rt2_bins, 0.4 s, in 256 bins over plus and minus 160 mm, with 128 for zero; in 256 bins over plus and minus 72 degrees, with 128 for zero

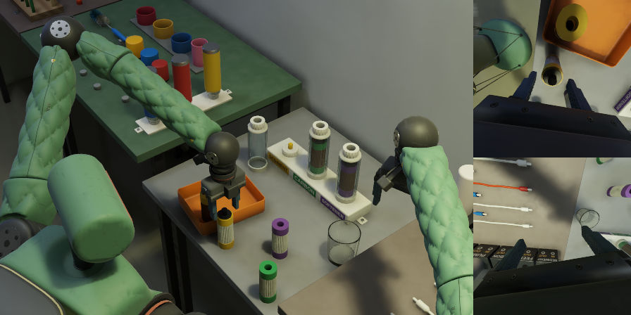R 591 -454 233, 0 0 -100, 0 100 0, 110. L 522 -5 38, 0 0 -100, 95 -32 0, 60. Camera -467 -785 1292, 61 45 -65, 58 -81 -2

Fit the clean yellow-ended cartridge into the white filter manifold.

0 128 128 128 128 128 128 0 129 128 110 128 128 128 117
